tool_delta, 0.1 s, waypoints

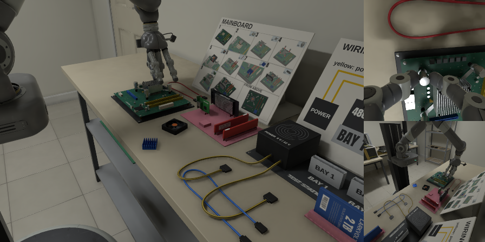R -107 374 1081, 8 99 -15, 45 -17 -88, 12, tips 0 -20 175, 30 108 170, 0 16 178, -30 109 169. Camera 434, -1 47 88, 100 2 0

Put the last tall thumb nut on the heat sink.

R501500501500501495499t500499500i500504497m500500500r500504497
